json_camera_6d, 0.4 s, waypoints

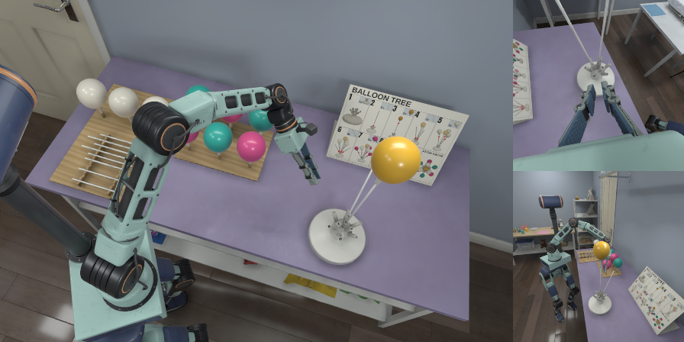R 174 15 1105, 48 77 42, -39 62 -68, 17. Base. Camera 1225, 5 -49 -87
{"arm": {"position": [0.174, 0.015, 1.105], "rotation": [0.787, -0.162, -0.595, -0.391, 0.615, -0.684], "gripper": 0.017}, "base": [0.000, 0.000, 0.000]}

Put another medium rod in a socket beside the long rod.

{"arm": {"position": [0.071, 0.000, 1.110], "rotation": [0.878, -0.026, -0.478, -0.352, 0.642, -0.681], "gripper": 0.017}, "base": [0.000, 0.000, 0.000]}
